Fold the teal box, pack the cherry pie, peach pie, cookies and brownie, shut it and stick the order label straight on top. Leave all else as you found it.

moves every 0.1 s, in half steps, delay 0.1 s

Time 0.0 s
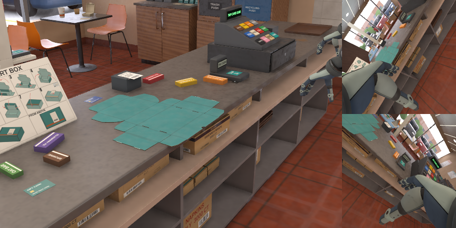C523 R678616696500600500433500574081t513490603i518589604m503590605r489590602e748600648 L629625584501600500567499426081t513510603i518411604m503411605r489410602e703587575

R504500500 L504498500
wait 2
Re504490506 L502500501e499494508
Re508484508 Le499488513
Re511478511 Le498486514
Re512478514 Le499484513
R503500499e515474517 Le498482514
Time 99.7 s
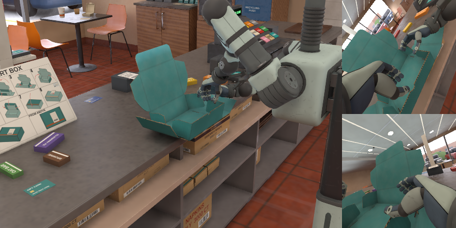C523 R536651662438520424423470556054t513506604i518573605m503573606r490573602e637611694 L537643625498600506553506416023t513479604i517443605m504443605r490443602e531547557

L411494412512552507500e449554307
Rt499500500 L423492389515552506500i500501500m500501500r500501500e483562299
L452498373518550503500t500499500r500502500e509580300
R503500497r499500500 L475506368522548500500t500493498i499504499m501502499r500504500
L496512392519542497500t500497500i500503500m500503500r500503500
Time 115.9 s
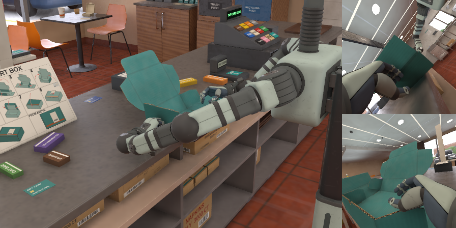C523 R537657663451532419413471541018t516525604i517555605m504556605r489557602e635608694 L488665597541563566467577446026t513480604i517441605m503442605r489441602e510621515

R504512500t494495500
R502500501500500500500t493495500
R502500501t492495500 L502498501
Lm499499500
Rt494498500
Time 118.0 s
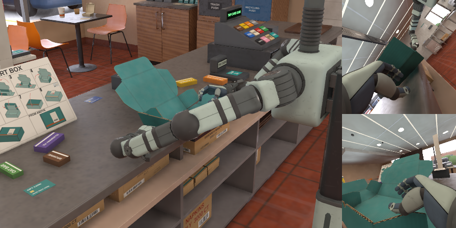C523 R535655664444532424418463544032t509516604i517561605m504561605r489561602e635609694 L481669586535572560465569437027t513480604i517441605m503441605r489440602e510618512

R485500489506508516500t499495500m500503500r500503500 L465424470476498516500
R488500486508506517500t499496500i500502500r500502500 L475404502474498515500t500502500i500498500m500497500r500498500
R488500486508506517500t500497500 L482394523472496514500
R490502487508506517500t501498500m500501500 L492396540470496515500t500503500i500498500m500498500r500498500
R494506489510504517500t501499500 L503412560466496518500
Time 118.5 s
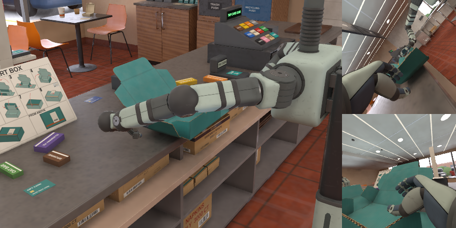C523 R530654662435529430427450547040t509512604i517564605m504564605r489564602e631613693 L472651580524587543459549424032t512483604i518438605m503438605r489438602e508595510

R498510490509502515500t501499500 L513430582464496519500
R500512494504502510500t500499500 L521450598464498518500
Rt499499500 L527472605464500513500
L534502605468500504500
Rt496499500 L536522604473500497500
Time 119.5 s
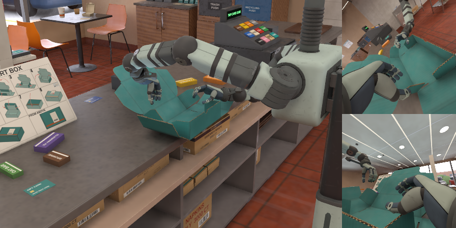C523 R529653661431527433433442546038t515514605i517564605m503565605r489565602e628616692 L483641622513599492455499411035t512485604i518437605m503437605r489437602e511574553

Rt493499499
hold
hold
L498502499
L496502498
hold
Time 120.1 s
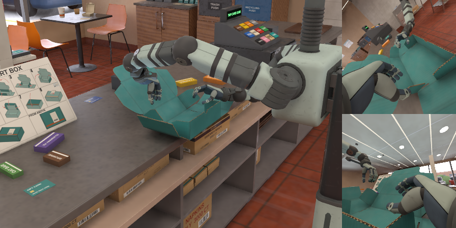C523 R529653661431527433433442546037t513515605i517564605m503565605r489565602e628616692 L483641622513599493455499411035t512485604i518437605m503437605r489437602e511574553

hold
Rt495498499 L504526500t500499500i500501500m500501500r500501500
L506552500t500496500i500504500m500504500r500505500
L506560500502500501500t500495500i500505500
L504550502i500505500m500505500r500505500
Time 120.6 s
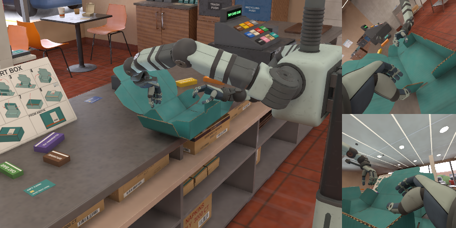C523 R529653661431527433433442546037t513515604i517564605m503565605r489565602e628616692 L483647622513599493455499411033t512484604i518438605m503438605r489438602e511576554

L503540499t500496500i500505500m500505500r500505500
L501534498i500504500
L500518500t500497500
L500506500t500501500i500501500m501500500
Lt500496499i500503499m500501499
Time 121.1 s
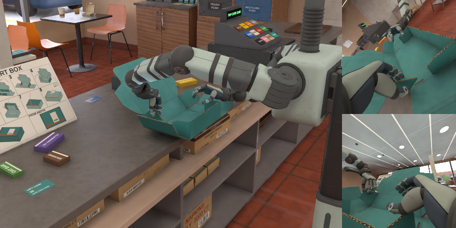C523 R529653661431527433433442546037t513514604i517564605m503565605r489565602e628616692 L484657622512599494455500411021t513478604i518445605m503445605r489445602e509581554

Rt495497500 Lt500500501i500501500m500501500r500502500
Lt500496500i500504500m500504500r500505500
Lt500497501r500505500
Rt496498499 Lt500495500i500504500m500504500r500505500
Rt496499499 Lt500495500i500505500m500504500r500505500
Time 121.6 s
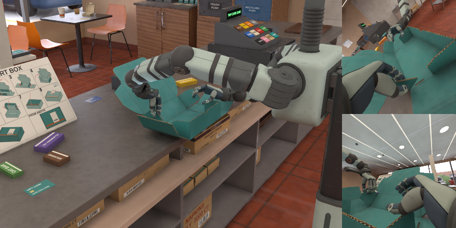C523 R529653661431527433433442546039t512513605i517564605m503565605r489565602e628616692 L484657622512599494455500411014t513475605i517449605m504448605r489450602e509581554

Lt500495500m500504500r500505500
Rt497498499 Lt500495500i500505500m500504500r500506500
Lt500500499i500505500m500504500r500500499
Rt497498500 Lt500500499i500505500m500504500
Lm500504500r501500499
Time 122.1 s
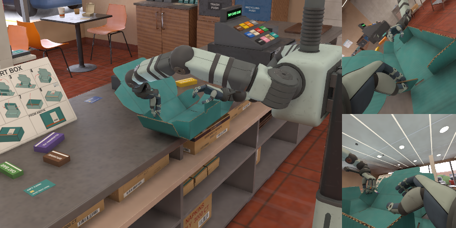C523 R529653661431527433433442546037t513515604i517564605m503565605r489565602e628616692 L484656622512599494455500411005t512472605i518456606m503454605r489452603e509581554

Lt500496499i500502499m500499500
Rt496498500 Lt501491498i500503498m500500499
Lt501487497i500504498m500501499r500502499
Li499504498m500503499r500503499
Li499505498m500503498
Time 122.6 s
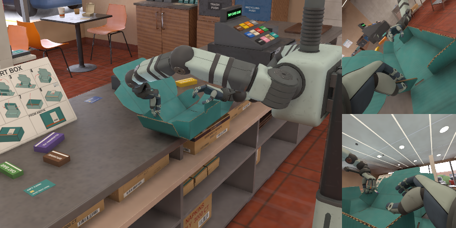C523 R529653661431527433433442546038t513514605i517564605m503565605r489565602e628616692 L484657622512599494455500411000t512469604i518458605m503454605r489452603e509581554

Li499506498m500504498
Lt502490497
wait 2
L512506492505500513500e496486472
L524510484513500525500e497466451
Rt496499499 L530516476516500533500e499462441
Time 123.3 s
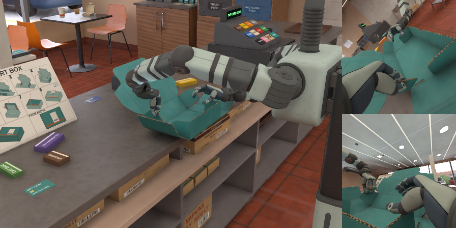C523 R529653661431527433433442546038t514513605i517564605m503565605r489565602e628616692 L484657622509599495455500411000t512469604i517459605m503455605r489452602e509580552

L529518478516500533500
L528522479515500532500
L526524480515500530500
L524526484517500531500
L521528485515500530500
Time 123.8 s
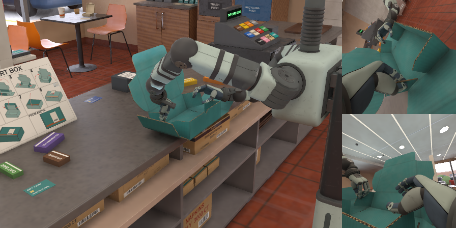C523 R529653661431527433433442546037t514515604i517564605m503565605r489565602e628617692 L491661618480597510455500411000t512469604i517459605m503455604r489452602e509572539

Rt496497500 L513520490509498519500
L504508495
Lt502489496m501502499
hold
R502512496499500502500t496495499i500503500m500502500r500502500
R498514495494500493500t496491499i500506500m500505500r500506500 L502504496503500503500
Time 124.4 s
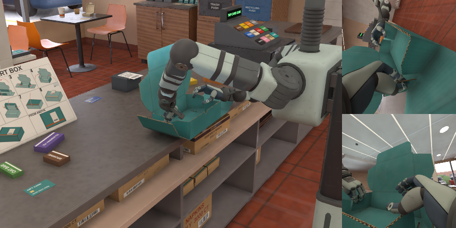C523 R529653661431527433433442546038t514514605i517564605m503565605r489565602e628617692 L494664616466592517455500411000t512469604i517459605m504455604r489453602e509572535

R496516494488500486500t495490499m500505500 L502508494505500509500
R496516494487500484500t495490499 L505508493508500512500
R497518492485500483500 L505508493509500510500
R497518492485500483500
R499518493485500483500
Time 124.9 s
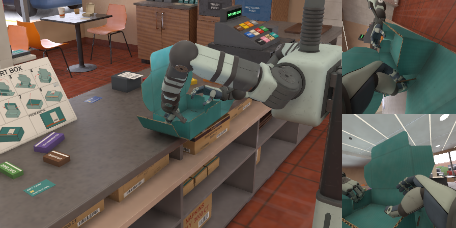C523 R528654660435530431426455550051t512506604i518570605m503570605r489570602e628613693 L494665615459589522455501411000t512469604i517459605m504455604r489452602e509573533

R500518496485500483500
R502518496487502484500t497499499
R502516496491502490500
Rt497500500 Lt503489497m500501500r501504499
Rt500505501i500497500m500499500
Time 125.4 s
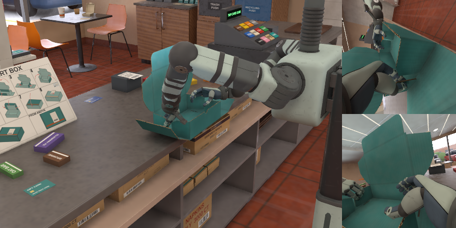C523 R527656660439532427421472554052t512505604i518570605m503570605r489570602e629609693 L494665615459588522455502411000t512469604i517459605m504455604r489452602e509573532

Rt501513500i500493500m500496500
R502510494t501520498i500489499m500494499
R500512494t499515498i500494500m500497499 L501502498500498500500
R500516496t498505499i500500501m500500499
R501518498t497495501i500505501m500503501 L499502497500500500500
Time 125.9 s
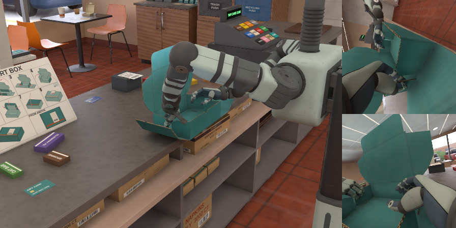C523 R528657660440532427420472554028t516522603i517561604m503565604r489570602e629610693 L494665615459588522455501411000t512469604i517459605m504455605r490452603e509573533

Rt496491501i500505500m500503501
R504518500t495491501i500504500
R504520500t495492500i500503500
Rt495493500m500501500
Rt495494500i500502500
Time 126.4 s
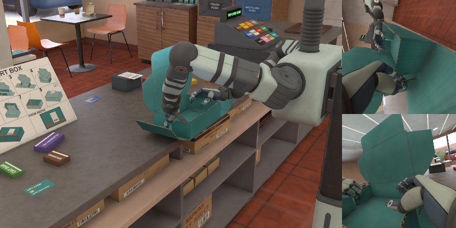C523 R527657660439533428421472554038t518517604i518567605m503568605r489570602e628610693 L494665615459588523455502411000t512469604i517458605m504455605r490452603e509573533

Rt494494500m500501500
hold
R502500501501500503500t494495500i500501500m500501500
R504504500504500510500 Lt504490496r500505498
R507506499510500524500i500499500m500499500r500499500 L501502498
R506500496512500527500t497496500i500501500m500501500r500501500
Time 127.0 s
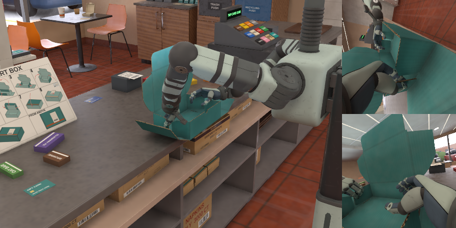C523 R527658660439534428421471553045t514512605i518569605m503570605r489570602e628610693 L494665615459588522455501411000t512469604i517459605m504455605r490452603e509573532

R502492494510500522500t498496499
R502492496t499497500r500501500
R502496496502500505500t500499500
Rt501501500
Rt501501500
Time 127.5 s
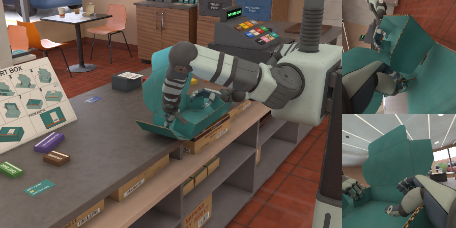C523 R528657660435530430426456551050t512507605i518570605m503570605r489571602e627615692 L494665615459588522455501411000t512469604i517459605m504455605r489453602e509573532

R501498498 L501498498500500500500
R499496497502500501500
R499494497504502502500
R500494500507510505500
R502494505506518507500
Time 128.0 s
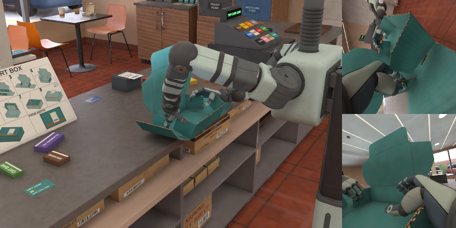C523 R527657660433530432427454551049t513508604i518570605m503570605r489571602e627615692 L494665615459588522455501411000t513469604i517459605m504455605r489453602e509573532

R503496508504524506500
R503498508503526503500
R503500508502526501500
R501502507497524497500r500499500
R500502504492518492500t500501500m500499500
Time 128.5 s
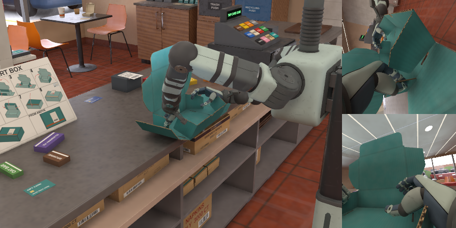C523 R527656663420530449441450564049t513508604i518570605m503570605r489571602e628617692 L494665615459588522455501411000t513469604i517459605m504455605r489453602e509573532

R501504503489508491500t500502500i500498500m500498500r500498500
R501504498487498490500t500506500i500497500
R500504496491488492500t501517498i500491499m500495499r500498500
R499502491493480495500t502528494i500484498m500492499
R500500489497476497500t502523495i500487498m500492499
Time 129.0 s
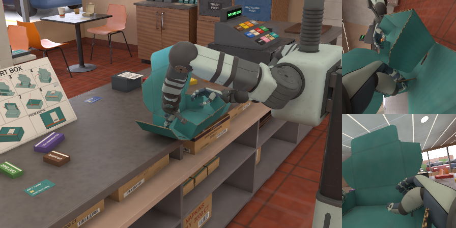C523 R527657663422532446437461568034t513518604i518564605m503567605r489569602e629616692 L494665615459588522455501411000t513469604i517459605m504455605r489453602e509573532

R501500487499474497500t499492502i500503501m500500501r500496500
R500500489498476499500t498479504i500511502m500505501r500499500
R501500492498486499500i500512501m500506501
Rr500502500
hold
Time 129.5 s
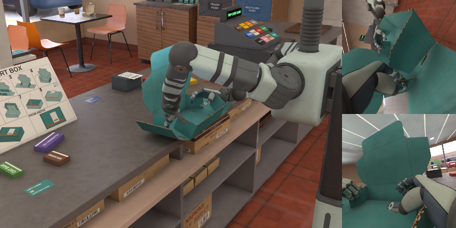C523 R527658660433532433426463556040t512514605i518566605m503567605r489567602e628613693 L494665615459588522455501411000t513469604i517459605m504455605r489453602e509573532

L501498498
hold
hold
R501496498
hold
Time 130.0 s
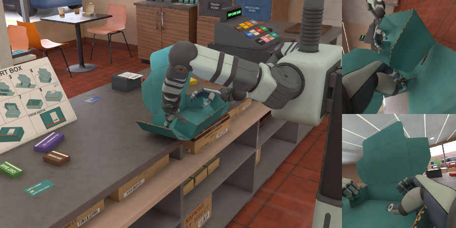C523 R527658660433532433426463556043t512512605i518568605m503567605r489568602e628613693 L494665615459588522455501411000t513469604i517459605m504455605r489453602e509573532

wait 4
R503500499
hold
hold
hold
R500470500t501498500i500502500m500502500r500502500
R500446504t501499500i500501500m500501500r500500499
R512442518t500496500i500504500m500504500r500503500
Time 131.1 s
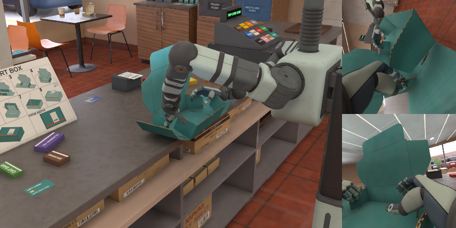C523 R527654661433532433426463556045t512511605i518568605m503568605r489569602e629611693 L494665615459588522455501411000t513469604i517459605m504455605r489453602e509573532

R527458533499500497500t500499500i500501500m500501500r500501500
R536474543491496490500t500496500i500504500m500504500r500504500
R538486544485494479500t500498500i500501500m500501500r500501500 L503500499t502489497m499501500r501504498
R538494544478490469500t500495500i500504500m500504500r500505500
R537500542475490466500t500498500i500501500m500501500r500502500
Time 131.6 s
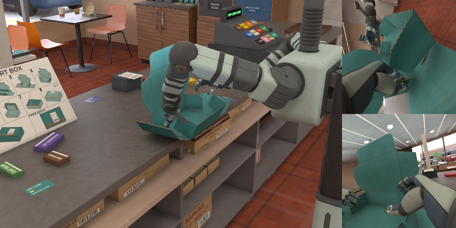C523 R534646670439534429421476556052t513507605i518572605m503572605r489572602e640601695 L494665615459588522455501411000t513469604i517459605m503455605r490454602e509573532

R534514538480492470500t500495500i500504500m500505500r500505500
R528528531485494479500t500493500i500507500m500507500r500506500
R520544519492496488500t500490500i500510500m500510500r500509500
R512554507r500507500
R498546488
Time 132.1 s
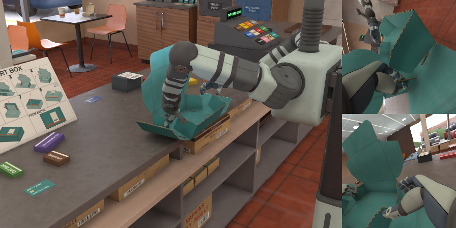C523 R542653679450534420415500553071t512497605i518581605m503581605r489581602e645598695 L495665615459588522455501411000t512469604i517458605m503455605r490454602e509573532

R488532473
R479516463
R476504459
R476500459
R478498460
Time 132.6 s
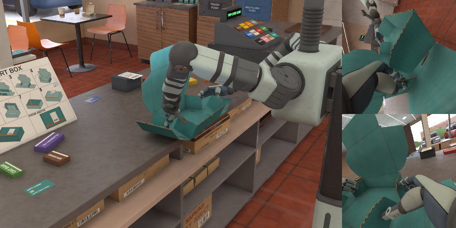C523 R537659672450534420415500553076t512495605i518584605m503583605r489584602e638602695 L495665615459588522455501411000t512469604i517458605m503455605r490454602e509573532

R485498470
Lr500502499
R510492507e513500501
R523484523e530496502
R528468521494500504500
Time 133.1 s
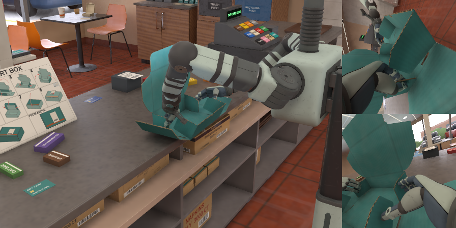C523 R536659668450534421415500553076t512495605i518584605m503583605r489584602e636602695 L494665615459588522455501411000t512469604i517458605m503455605r490454602e509573532

R526456505490500509500
R519452486490500513500
R509456469492498518500
R497468451497498527500
R491484444502498531500
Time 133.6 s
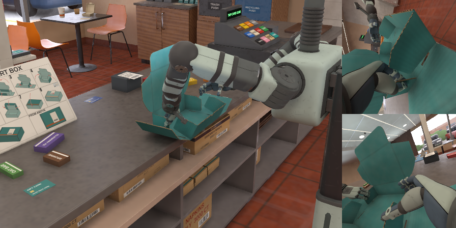C523 R540648666447523418415494553076t512495605i518584605m503583605r489584602e644601695 L494665615459588522455501411000t512469604i517458605m503455605r490453602e509573532

R493494460503500523500
hold
hold
R501498498
R501500498
R503508497506500507500
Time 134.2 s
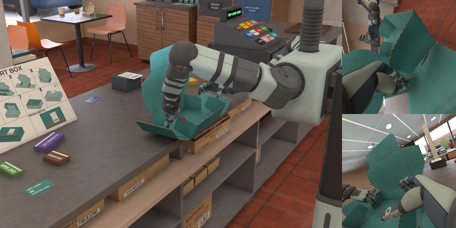C523 R539647660445517418417482552076t512495605i518584605m503583605r489584602e641606695 L494665615459588522455501411000t512469604i517458605m503455605r490453602e509573532

R508516497510500513500
R505518498511498515500
R500514500509500515500 Lt501490496i500506497
R492510503505500509500
R486506507
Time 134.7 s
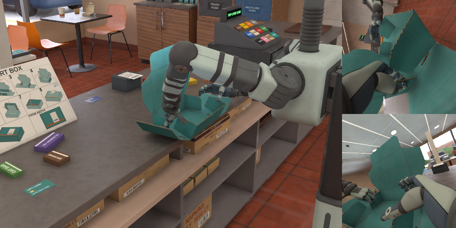C523 R539650660444517419419470550076t512495605i518584605m503583605r489584602e638610694 L494665615459588522455501411000t512469604i517458605m503455605r490453602e509573532

R483504508501500503500
R483504510503500503500
R483504510504500506500t498501499
R483504508505500509500
R485506509505500509500
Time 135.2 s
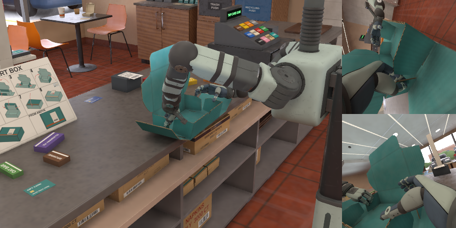C523 R535651663443516419420466550075t515495605i518584605m503583605r489584602e633613693 L494665615459588522455501411000t512469604i518458605m503455605r490453602e509573532

R485508509504500506500t496498499
R491510505499500497500
R496510500494500489500t495496499
R497510501490502483500t493497499
R499510502489502485500t492497499
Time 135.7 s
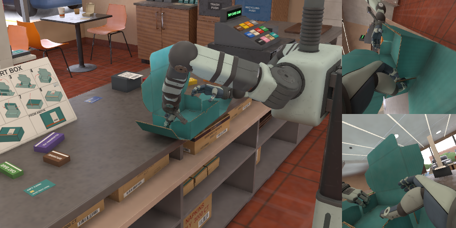C523 R532653665443516419420466549075t517496604i518584605m503583605r489584602e630614693 L494665615459588522455501411000t512469604i518458605m503455605r490453602e509573532

R500508500493500491500t491498499
hold
Rt492500500 Lm501502499r500502499
R503508499501500498500
Rt492501500r498500500
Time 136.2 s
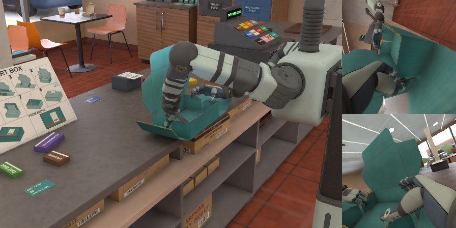C523 R531653665444516419418474551078t514493604i518584605m503583605r491584602e631613693 L494665615459588522455501411000t512469604i518458605m503455605r489453602e509573533

Rt492503500
hold
R500514500t493503499r497500500
R500516500t493503499
R503518499t492502499
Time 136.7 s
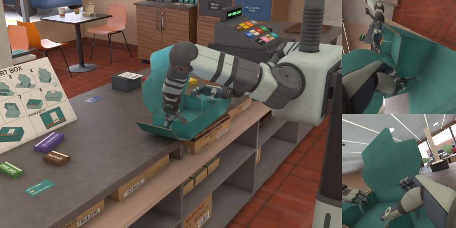C523 R531653665444517419418474551075t514495605i518584605m503583605r491584602e631613693 L495665615459588522455501411000t512469604i518458605m504455605r489453602e509573533

hold
R503520499t490499499
Rr496499500
Rt489498498
Rt488498498
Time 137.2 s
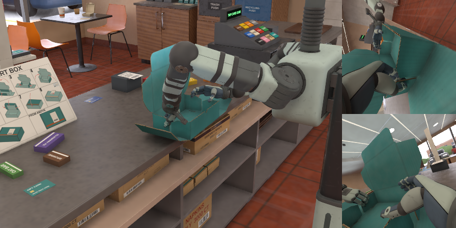C523 R531653665444517419418474551074t515497605i518584605m503583605r491584602e630613693 L495665615459588522455501411000t512469604i518458605m504455605r489453602e509573533

Rt487497498r495500501
Rt487496498
Rt486496498 Lt501495499i500503499r500501500
R503522497r495500500 Lt501500500i500501500m500501500r500501500
Rt486497497 Lt500501500i500499500m500499500r500499500
Rr494499500
Rt485497497 Lt500500499i500498500m500498500r500498500
Rt485496497 Lt500501500i500498500m500498500r500498500
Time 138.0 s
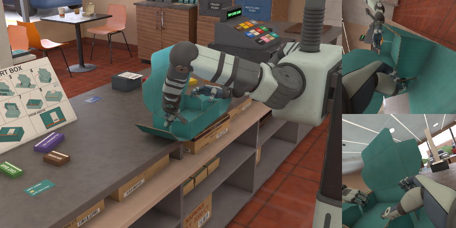C523 R531653665444517419418474551074t514497605i518584605m503583605r490584602e630613693 L495665615459588522455501411003t512471604i518457605m504454605r489452602e509573533

Lt500503500i500497500m500496500r500497500
R504522500 Lm500497500
Rt485497497 Lt500502500i500495500m500497500r500498500
Rr496501499 Lt501500500i500495500m500498500
Rt485497497 Lt500502500i500493500m500496500r500497500
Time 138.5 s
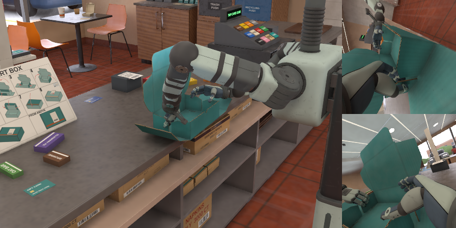C523 R531653665444517419418474551075t514496605i518584605m503583605r489583602e630613693 L495665615459588522455501411010t512473604i518453605m504450605r489449602e509573533

Rt484496497 Lr500497500
Rr496501500 Lt500502500
hold
L500498500t500503500i500496500m500497500r500497500
Rt484499497 L501492498
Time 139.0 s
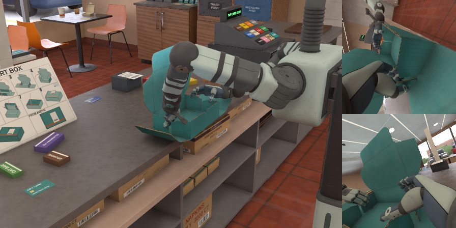C523 R531653665444517419418474551077t513494604i518584605m503583605r489584602e630613693 L495665615459588522455501411016t512475604i518447605m504446605r489446602e509573533

Rr497500500 L503478497t500504500i500496500m500496500r500496500
L507460494t500503500i500497500m500496500r500497500
Rt484499496 L509446493
L511442489497500497500
Rr497500501 L506434485491500485500t501500500i500501500m500501500r500501500
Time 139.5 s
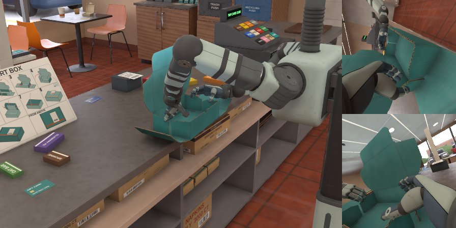C523 R531653665444517419418474551075t512496605i518584605m503583605r489584602e630613693 L496656613459588522455501411026t512479604i518442605m504441605r489441602e511568529

Rt484497496 L499422478481500468500r500501500
Rt484496496 L484420461482500455500t500498500i500502500m500503500r500502500
L460436440495504450500t500495500m500501500
L441454423508506449500t501485496i499507498m500503498r500504500
Rt485495496r498500500 L432468415517508451500t500499500i500501500m500502500r500503500
